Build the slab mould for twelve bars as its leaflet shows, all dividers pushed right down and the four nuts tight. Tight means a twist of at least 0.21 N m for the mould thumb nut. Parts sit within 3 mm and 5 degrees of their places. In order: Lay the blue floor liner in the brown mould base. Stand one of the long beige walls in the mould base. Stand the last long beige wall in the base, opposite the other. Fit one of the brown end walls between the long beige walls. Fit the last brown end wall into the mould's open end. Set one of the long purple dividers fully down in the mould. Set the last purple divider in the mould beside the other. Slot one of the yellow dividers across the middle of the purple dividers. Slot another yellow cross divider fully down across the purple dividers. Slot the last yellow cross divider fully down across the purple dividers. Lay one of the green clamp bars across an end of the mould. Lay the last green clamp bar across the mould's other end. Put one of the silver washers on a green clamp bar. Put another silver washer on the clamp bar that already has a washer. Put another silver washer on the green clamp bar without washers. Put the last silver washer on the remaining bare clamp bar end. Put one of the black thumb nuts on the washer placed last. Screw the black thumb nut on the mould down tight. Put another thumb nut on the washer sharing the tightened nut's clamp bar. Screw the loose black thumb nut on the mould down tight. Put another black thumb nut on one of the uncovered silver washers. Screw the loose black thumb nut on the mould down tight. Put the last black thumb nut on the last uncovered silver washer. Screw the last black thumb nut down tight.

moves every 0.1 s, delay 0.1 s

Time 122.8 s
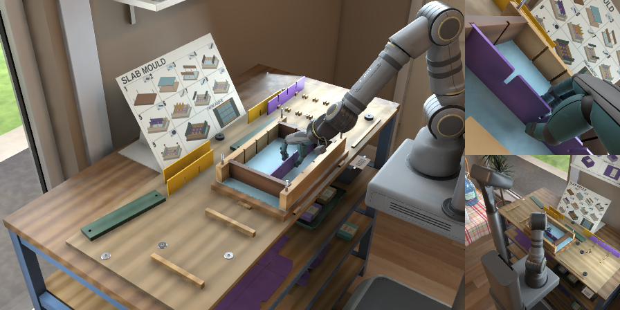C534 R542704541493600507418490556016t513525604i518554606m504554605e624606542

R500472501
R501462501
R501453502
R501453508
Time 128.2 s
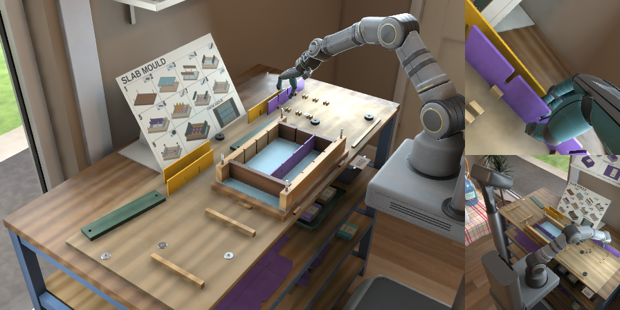C534 R549711653500600500416500554016t513525604i518554606m504554605e615628586

Rt500502500i499496499m500497500
Rt500504500i499493499m500495500
Rt500504500i500494500
Rt500504500i500496500m500495500
Rt500504500i500495500m500495500
Ri500495500m500495500
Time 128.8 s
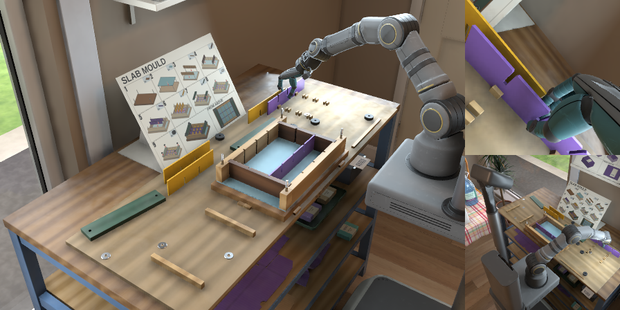C534 R549711653500600500416500554005t513530604i518547605m504548605e615628586

Rt500504500i500495500m500495500
Rt500501500i500498499m500500499
Rt500505498i499496498m500499499
Rt501509496i499493496m500498498
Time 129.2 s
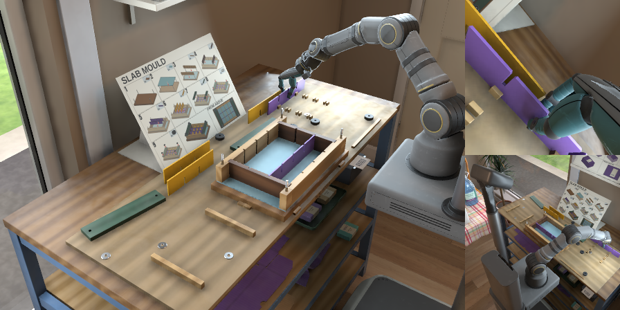C534 R549710653500600500416500554002t513530605i518544606m503545605e615628586

Rt501510496i500495497
Rt501509497i500495497
hold
hold
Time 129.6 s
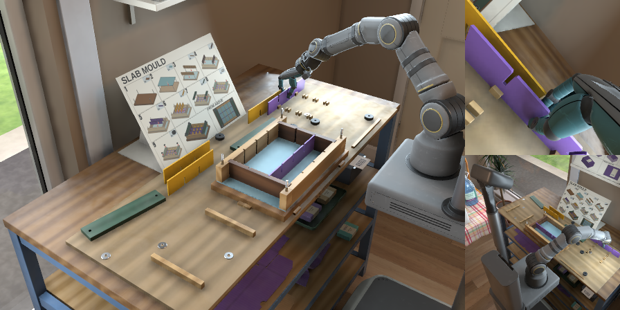C534 R549711653500600500416500554000t513532604i518545605m503545605e615628586

Rt501507498
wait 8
R501498501
R501495501
R501491500
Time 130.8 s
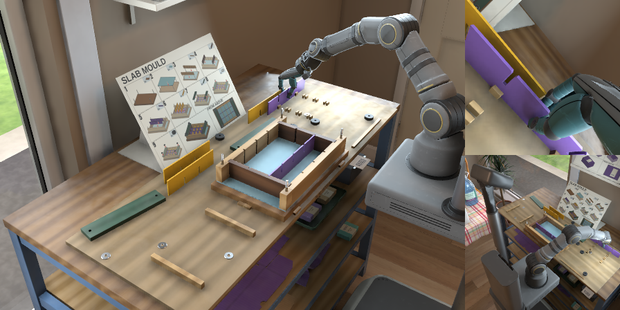C534 R549711653500600500416500554000t513532604i518545605m503545605e615628586

R500486500
R500478499
R500469499
R499462493
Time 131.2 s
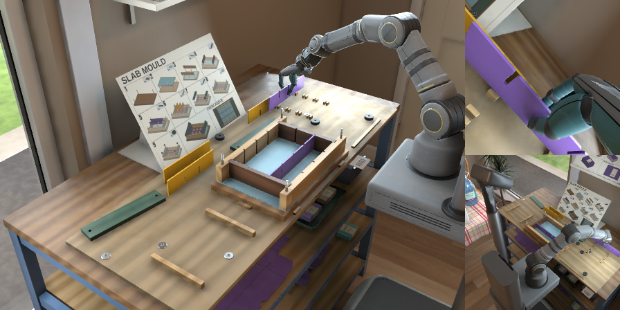C534 R549705653500600500416500554000t513532604i518545605m503545605e616626584

R497460484
R494466469
R492472457
R490480446
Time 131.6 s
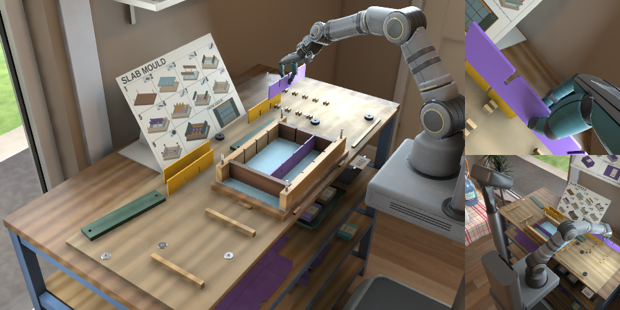C534 R548693646499600500416499554000t513532604i518545605m503545605e617618575

R489484440
R489487436
R489488435
R489488435
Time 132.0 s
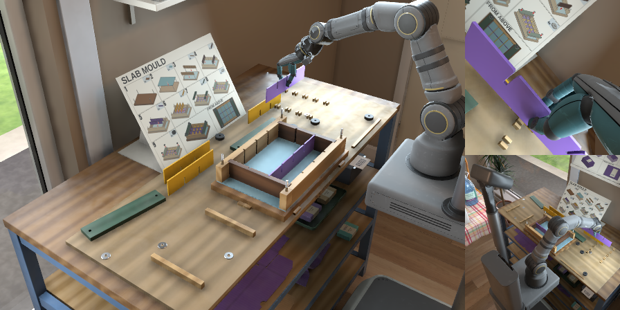C534 R544688626499600501416499554000t513532604i518545605m503545605e620611562

R489488435
R488488435
R488488435
R488488435
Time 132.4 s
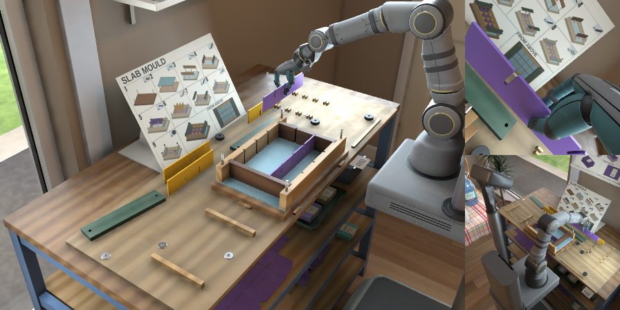C534 R541684607499600500416499554000t513532604i518545605m503545605e624607554

R488487435500500499500
R488487435
R488488435
R488488435
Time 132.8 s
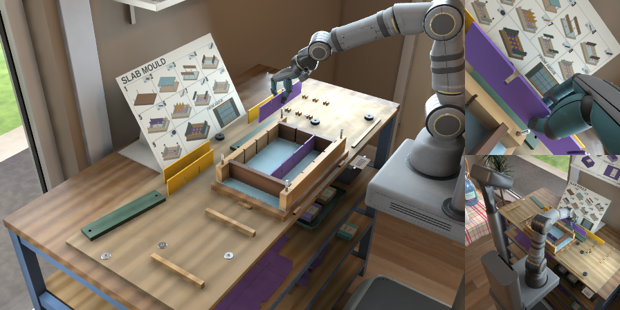C534 R536680582500600501416500554000t513532604i518545605m503545605e629605546

R489489436
R489491439
R490496445
R492507457
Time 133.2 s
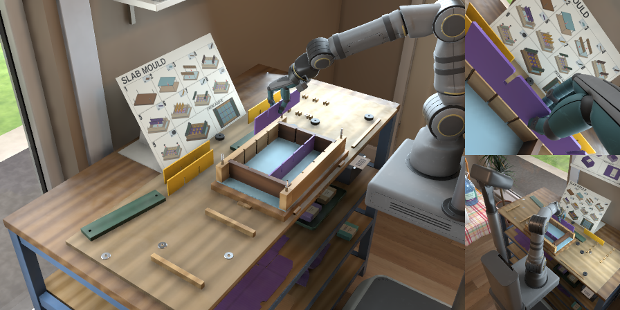C534 R532677561500600501416500554000t513532604i518545605m503545605e630605543

R495518469
R497528482
R499532492
R500527498
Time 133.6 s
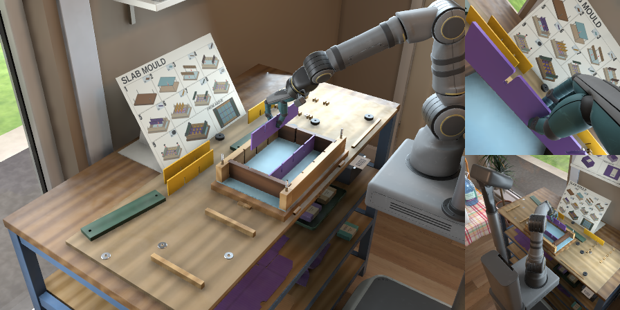C534 R530683550500600501416500554000t513532604i518545605m503545605e625606542

R500520500
hold
R500505501
hold
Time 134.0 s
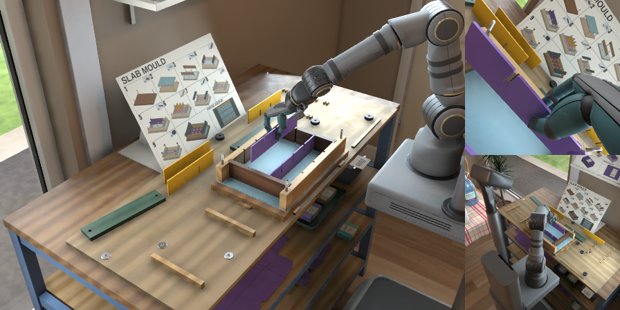C534 R530689550500600501416500554000t513532604i518545605m503545605e623606542

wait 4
R500499502
hold
hold
hold
R500500501501501500500
R499500501502502500500
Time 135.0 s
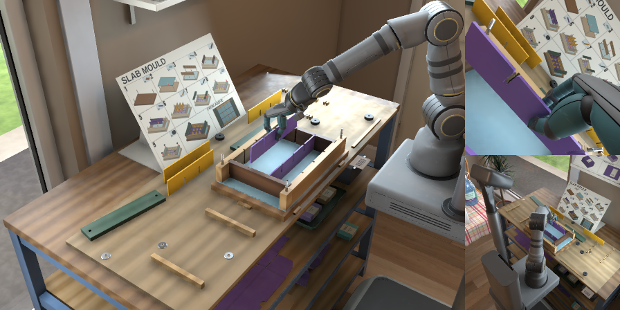C534 R530689550500600501416500554000t513532604i518545605m503545605e623607542

R499502501502502500500
R499503501
R500505501501501500500
R500506500
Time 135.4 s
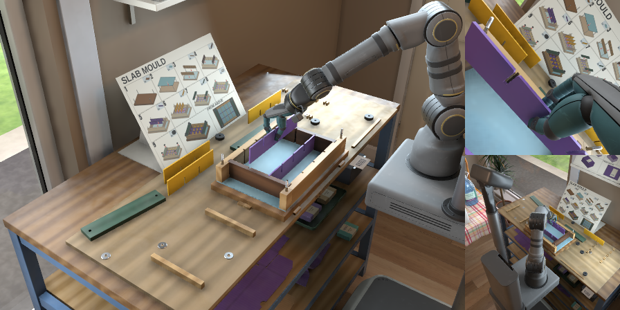C534 R530690550500600503417499555000t513532604i518545605m503545605e622607541

R500505500
R500504501
R501502502
R502502503
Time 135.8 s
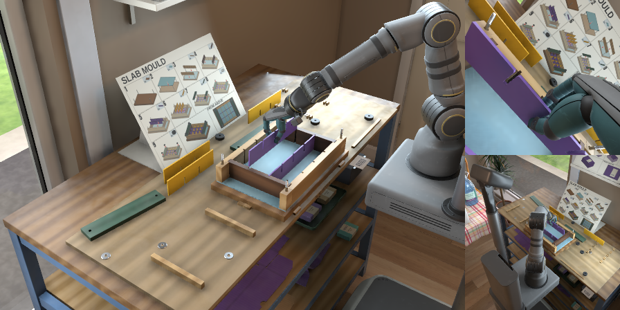C534 R530692550500600503417498556000t513532604i518545605m503545605e621607541

R501502502500500499500
R501503502
R500503501501500499500
R500503500501500499500
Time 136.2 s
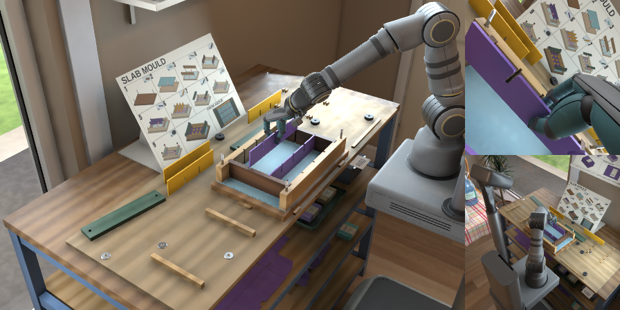C534 R530693551501600503417499556000t513532604i518545605m503545605e621607541

R500502500
hold
hold
hold
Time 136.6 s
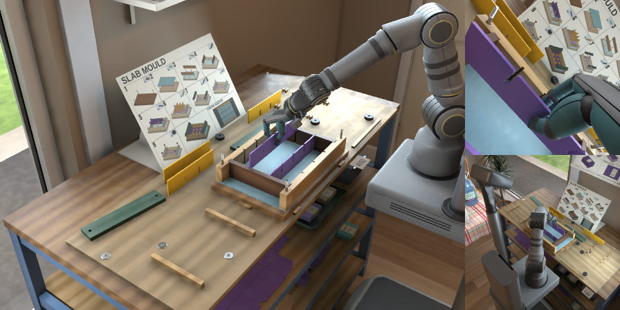C534 R530694550502600504417499556000t513532604i518545605m503545605e620608541

R500504501
R500509501
R500515501
R500518501
R500519501
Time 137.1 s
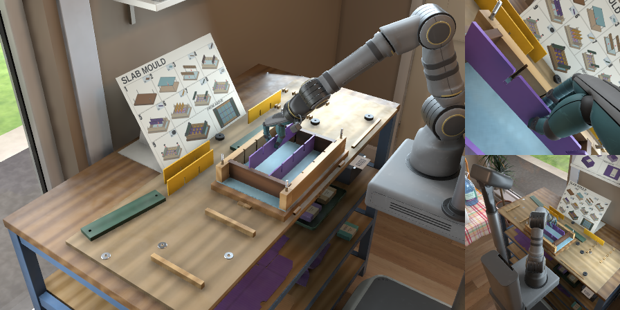C534 R530697550502600504417499556000t513532604i518545605m503545605e619608541

R501519501
R501515500
R501512501
R500508501
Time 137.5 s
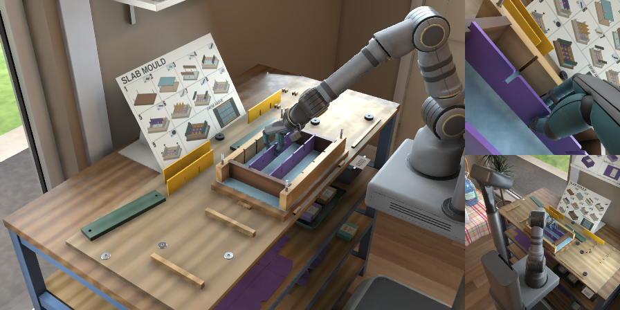C534 R530703550502600504417499556000t513532604i518545605m503545605e615610540

R500505501
R500503501
hold
hold
Rt501505498i500496498
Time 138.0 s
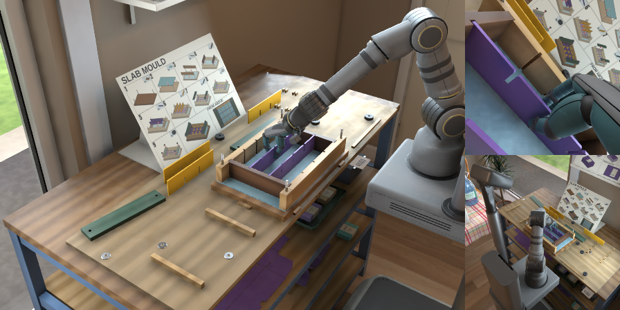C534 R530705550502600504417499556000t513532604i518545605m503545605e614610540

Rt500502500i500499500m500499500
Rt500499500i500501500m500501500
Rt500499500i500501500m500502500
Rt500498500i500502500m500502500
Rt500498500i500503500m500503500
Rt500494500i500507500m500507500
Rt500495500
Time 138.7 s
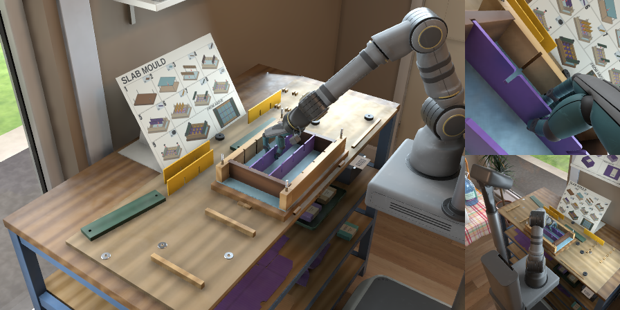C534 R530705550502600504417499556006t513529604i518548605m503547605e614610540

Rt500497500
hold
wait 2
R500498501
R500492501
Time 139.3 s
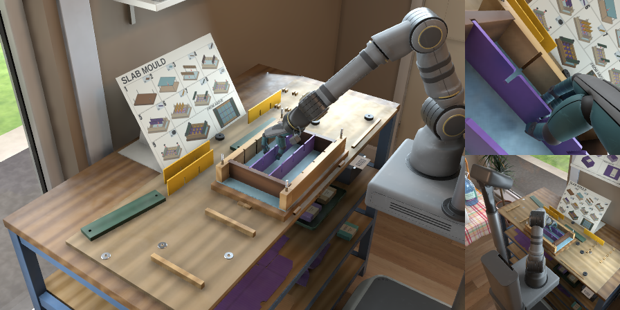C534 R530705550502600504417499556015t513525604i518553605m503553605e614610540

R500483501
R500471501
R500463501
R500463501
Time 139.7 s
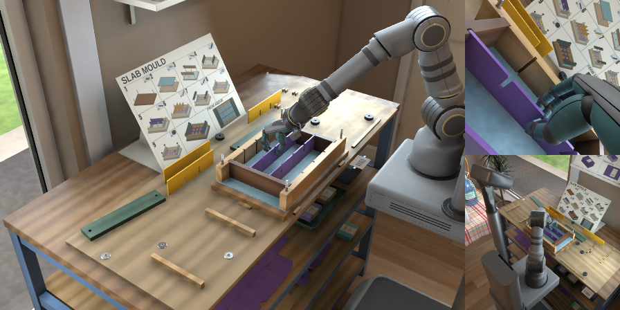C534 R530699550502600504417499556015t513525604i518553605m503553605e618608541

R501470501
R501481501
hold
hold
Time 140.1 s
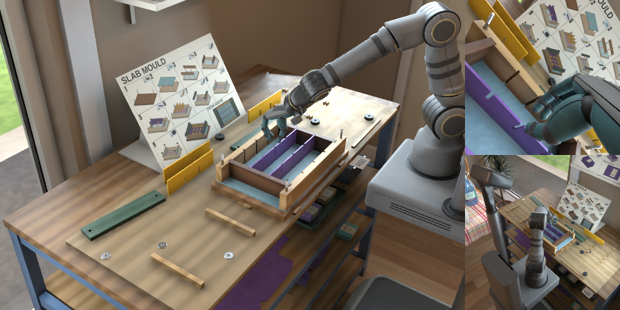C534 R530690550502600504417499556015t513525604i518553605m503553605e622607541

hold
hold
B500503500
B500514500
B500530500
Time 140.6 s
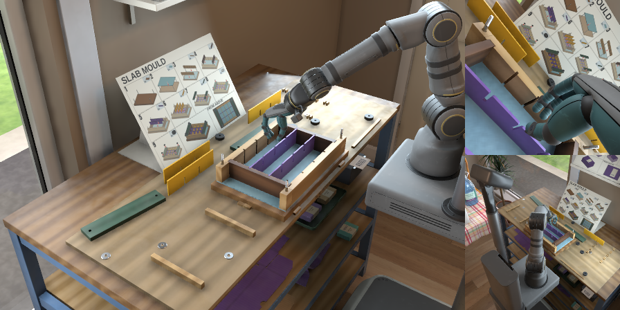C534 R530689550502600504417499556015t513525604i518553605m503553605e621607540

B500545499
B500555499
B500559499
B500559499
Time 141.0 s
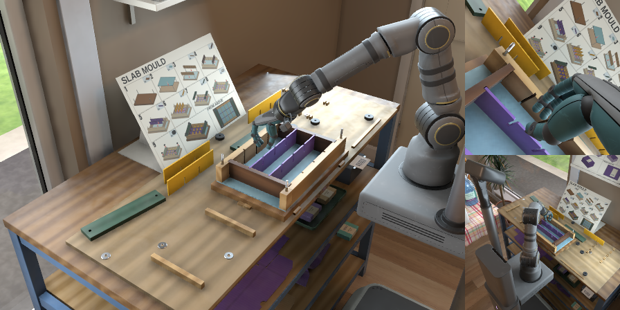C534 R519689535502600504417499556015t513525604i518553605m503553605e609607523

B500554499
B500544500
B500529500
B500513500
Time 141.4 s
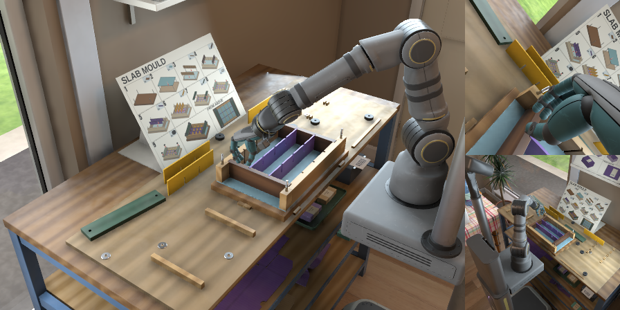C534 R507690519502600504417499556015t513525604i518553605m503553605e599607511

hold
hold
hold
hold
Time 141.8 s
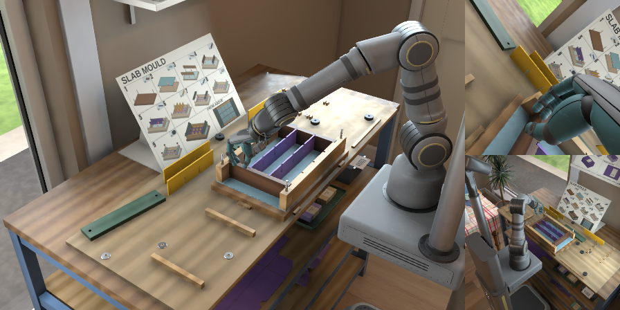C534 R506689518502600504417499556015t513525604i518553605m503553605e597607508

hold
hold
R500495501
R499490502
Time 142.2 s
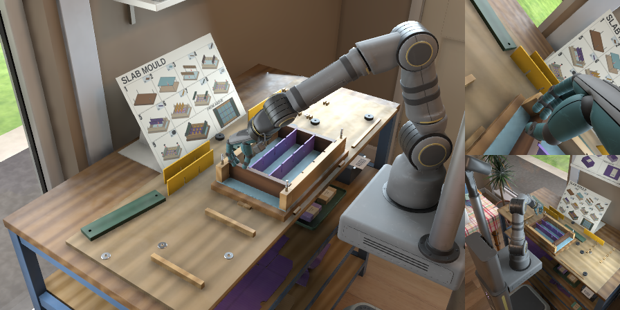C534 R505689517502600504417499556015t513525604i518553605m503553605e598607508

R496484505
R490481511
R480485520499500500500
R470492529
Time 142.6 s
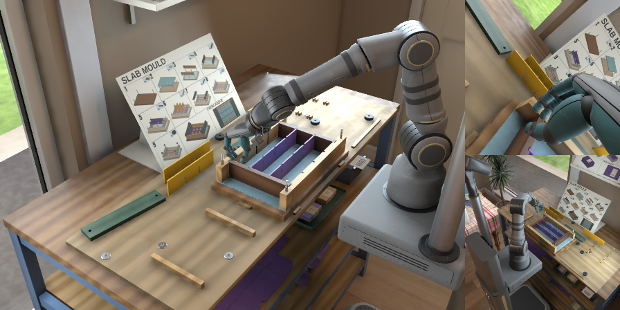C534 R502684520502600504417499556015t513525604i518553605m503553605e597607509

R461503538498501501500
R455510543
R452515547498501502500
R450517547
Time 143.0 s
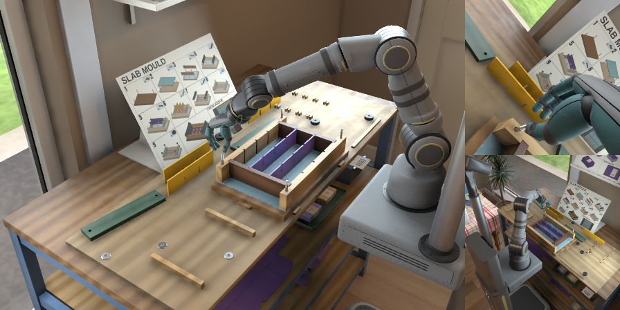C534 R491685531502600502418500557015t513525604i518553605m503553605e588610511

R452519546498501502500
R455521543
R464522536
R473523527
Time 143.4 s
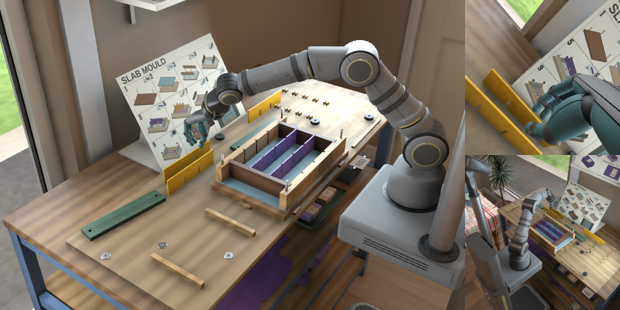C534 R473692547501600500418501558015t513525604i518553605m503553605e570625520

R484520517
R492516509500500501500
R497509503
hold
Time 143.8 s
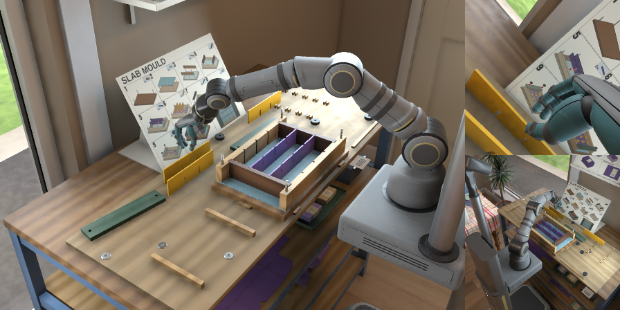C534 R469698551500600500418500558015t513525604i518553605m503553605e566631523

hold
hold
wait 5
R500502500
R499505499
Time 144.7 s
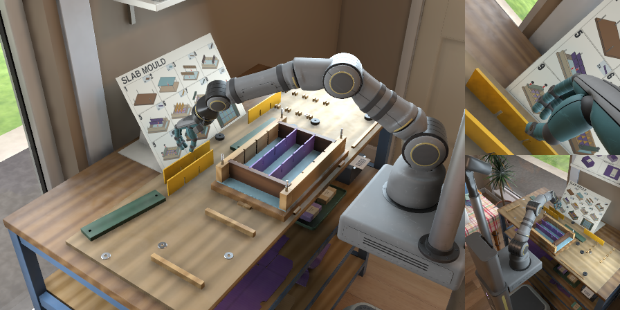C534 R469699551500600500418500558015t513525604i518553605m503553605e566631523

R499512498
R499518499
R500520499
R500518500
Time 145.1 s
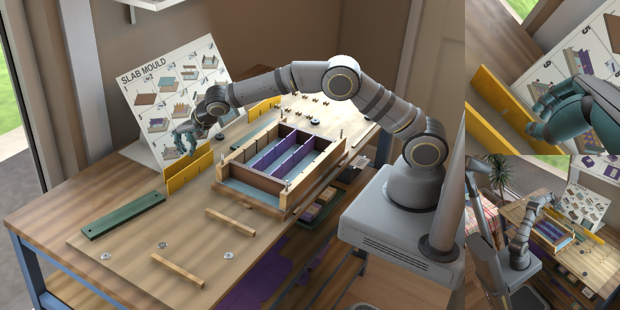C534 R468704551500600500418500558015t513525604i518553605m503553605e564633522

R501511500
hold
R501502501
hold
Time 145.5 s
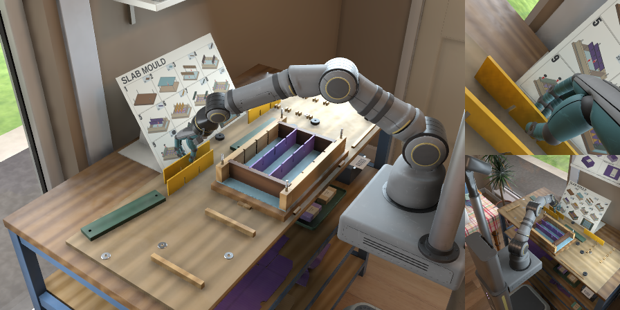C534 R468707551500600500418500558015t513525604i518553605m503553605e564634522

hold
R500499501
Rt500502500i499497500m500498500
Rt500505500i499495500m500496500
Ri500495500
Rt500504500i500494500m500496500
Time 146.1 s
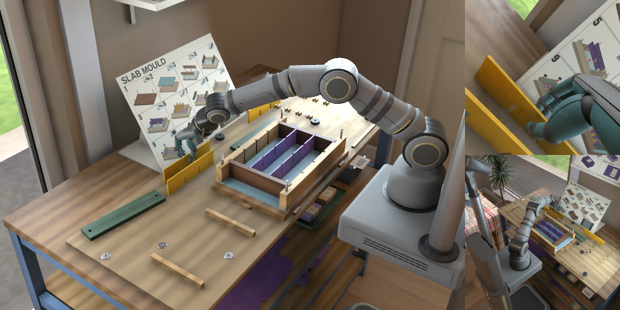C534 R468707551500600500418500558010t513528604i517550606m503551605e564634522

Rt500504500i500494500m500496500
Rt500504500i500494500m500496500
Rt500504500m500496500
Rt500499500i500499499m500496500
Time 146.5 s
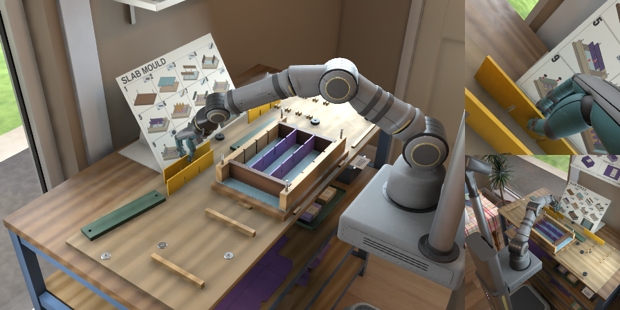C534 R468707551500600500418500558003t513531605i518546606m503547605e564634522

Rt500503499i500495498m500501500
Rt500507497i499493497m500500499
Rt501513496i499493498m500499499
Ri499496499
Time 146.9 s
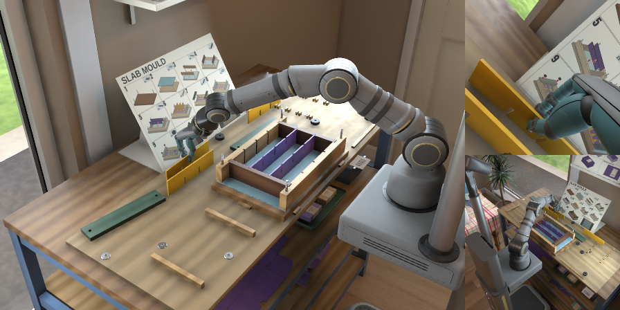C534 R468707551500600500418500558001t512530605i518541605m503546605e564634522

hold
hold
Rt503510497i500496499
Rt504510497
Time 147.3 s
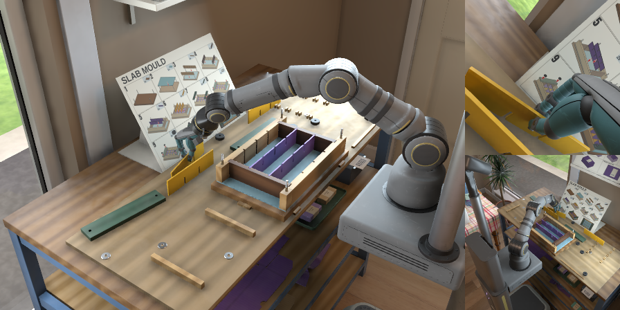C534 R468707551500600500418500558000t512532605i517543606m503546605e564634522

hold
hold
Ri499494498
Rt502509497
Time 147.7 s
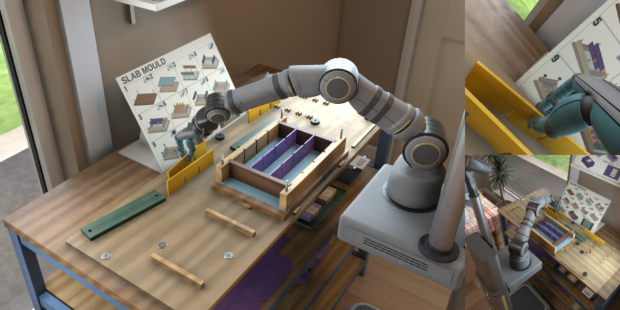C534 R468707551500600500418500558000t513532605i517544606m503546605e564634522

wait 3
R501498501
R501495501
R501491501
R500487501
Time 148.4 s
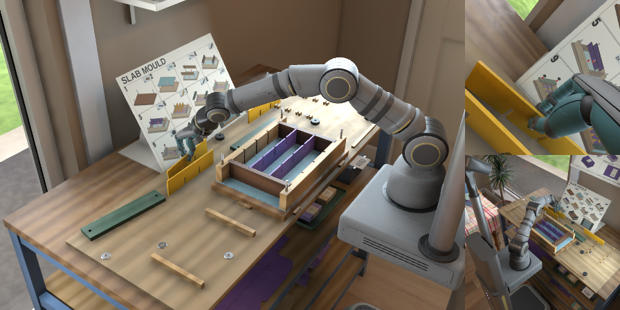C534 R468706551500600500418500558000t513532605i517544606m503546605e564633522

R500478500
R501469500
R504461500500502500500
R509459500500506500500
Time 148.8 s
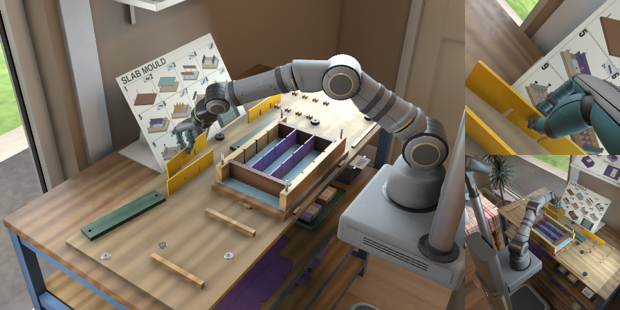C534 R468699551500600500418500558000t513532604i517544606m503546605e565632522

R519463500500512500500
R530472499500519500500
R543483498500527500500
R552491497500533500500
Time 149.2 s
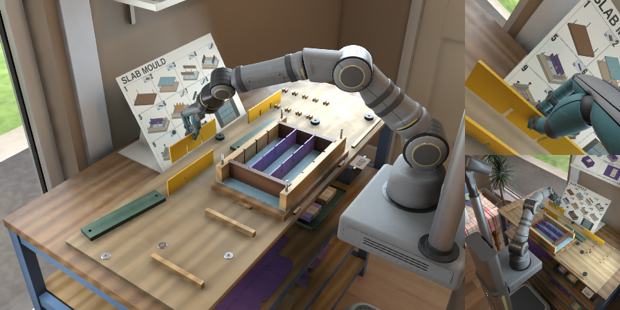C534 R475687550500600500428500569000t513532605i517544606m503546605e570625519

R558496497500537500500
R560498497500538499500
R561499497500539499500
R561499497500539499500
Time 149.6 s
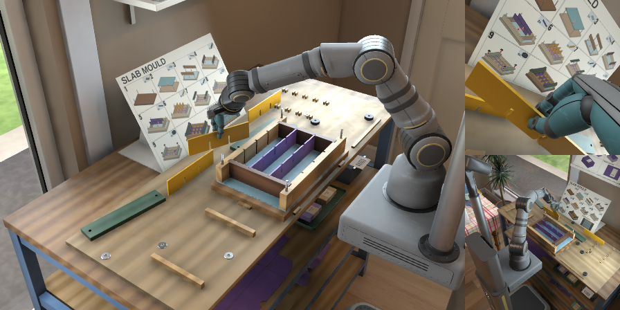C534 R494686549499600500462500592000t513532605i517544606m503546605e579616511

R561499497500539499500
R561498497500539499500
R561499497500539499500
R560499497500538499500
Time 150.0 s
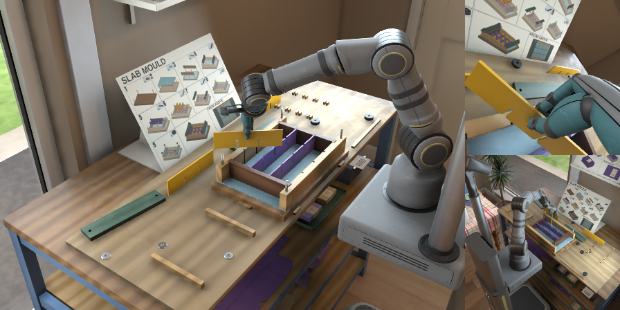C534 R516686547499600500511501599000t513532605i517544606m503546605e589610507

R555499497500536499500
R549499498500532498500
R537499499500524498500
R526500499500517499500
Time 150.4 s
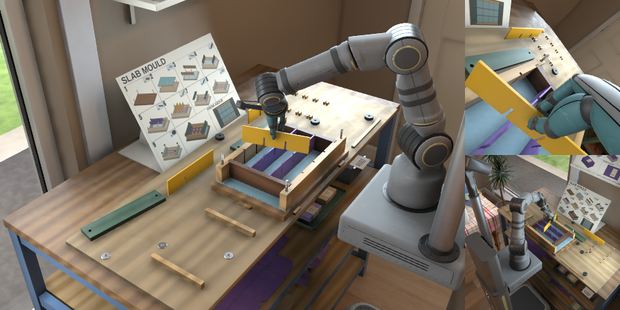C534 R533685546499600500547500589000t513532605i517544606m503546605e595608508

R514500500
hold
R502500501
hold
